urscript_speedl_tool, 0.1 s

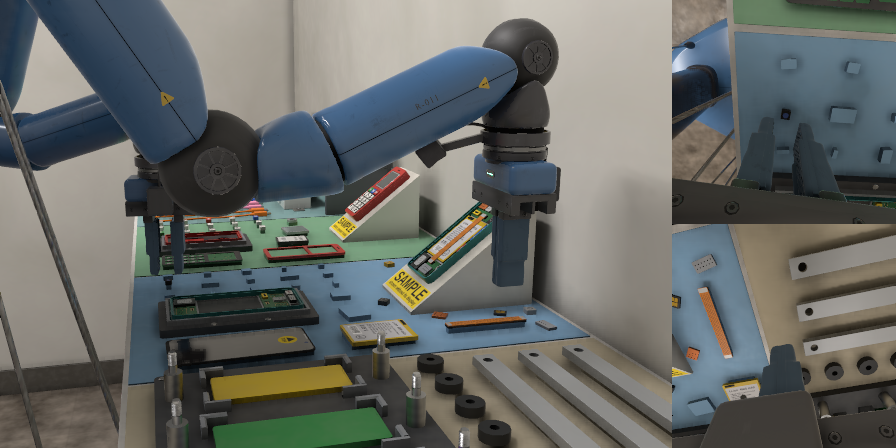R 181 225 752, 0 100 0, 23 0 -97, 0. L -237 280 991, 0 100 0, 99 0 12, 21. Base. Camera 314, 0 22 98, 100 0 0

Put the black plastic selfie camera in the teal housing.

speedl(in_tool([0.000, 0.000, 0.000, 0.00, 0.00, 0.00]), a=5) # right
rq_move(255) # right
speedl(in_tool([-0.001, 0.001, 0.040, 0.00, 0.01, -0.09]), a=5) # left
rq_move(198) # left
set_base([0.000, 0.000, 0.00])
